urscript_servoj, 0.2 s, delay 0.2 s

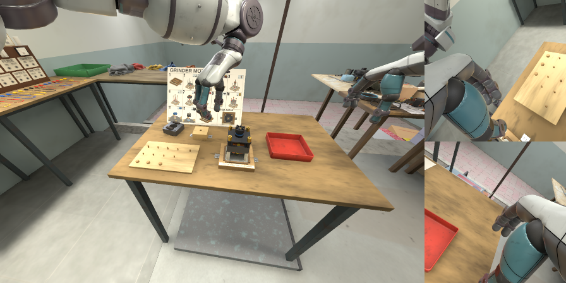R joints -13 105 64 108 83 -70 37, 727 -448 219, -1 0 -100, 100 -5 -1, 90, tips 22 3 153, 34 113 155, 9 113 154. L joints 158 15 -116 81 138 -114 -155, 696 41 215, 0 0 -100, 84 -54 0, 38, tips 21 -29 153, 33 -87 154, 9 -88 154. Torso joints 277. Base. Head 4 38. Camera 265 7 419, 79 6 -61, 7 -100 0
servoj([-0.2185, 1.8334, 1.1195, 1.8893, 1.4431, -1.2290, 0.6451]) # right
rq_move(63) # right
set_thumb([0.022, 0.003, 0.153]) # right
set_index([0.034, 0.113, 0.155]) # right
set_middle([0.009, 0.113, 0.154]) # right
servoj([2.7497, 0.2672, -2.0253, 1.4161, 2.4033, -1.9861, -2.7025]) # left
rq_move(173) # left
set_thumb([0.021, -0.029, 0.153]) # left
set_index([0.033, -0.087, 0.154]) # left
set_middle([0.009, -0.088, 0.154]) # left
set_torso([0.277])
set_base([0.000, 0.000, 0.0000])
set_head([0.0745, 0.6609])

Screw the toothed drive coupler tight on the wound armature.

servoj([-0.2197, 1.8331, 1.1187, 1.8878, 1.4428, -1.2281, 0.6438]) # right
rq_move(62) # right
set_index([0.034, 0.114, 0.155]) # right
servoj([2.7527, 0.3801, -2.0209, 1.4407, 2.4212, -2.0066, -2.6108]) # left
rq_move(172) # left
set_thumb([0.022, -0.029, 0.153]) # left
set_index([0.033, -0.088, 0.154]) # left
set_base([0.000, 0.000, -0.0005])
